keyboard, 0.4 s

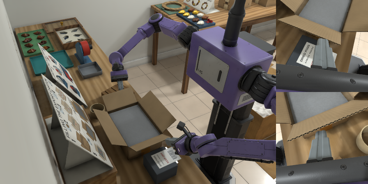R -88 887 1106, 17 57 -80, -98 0 -20, 0. L 135 829 701, -54 60 59, 75 3 66, 0. Base. Camera 1013, 0 62 78, 100 0 0

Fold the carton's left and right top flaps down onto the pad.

L> a24 f39 w26
